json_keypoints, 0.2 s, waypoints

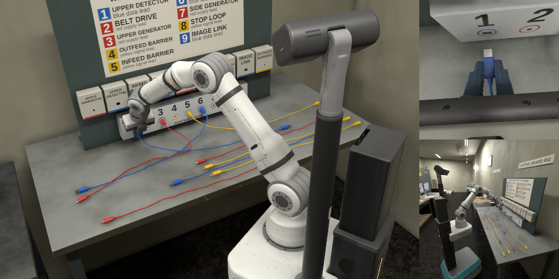R 757 -77 74, 45 -23 -87, -45 -89 0, 15. Base. Camera -336 871 936, 52 -66 -54, -81 -59 -6
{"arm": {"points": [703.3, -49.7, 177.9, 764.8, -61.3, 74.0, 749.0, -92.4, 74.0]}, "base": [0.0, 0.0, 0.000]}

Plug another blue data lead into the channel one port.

{"arm": {"points": [706.0, -51.4, 178.1, 764.0, -69.7, 74.2, 755.0, -87.5, 74.2]}, "base": [-0.1, 0.0, 0.000]}
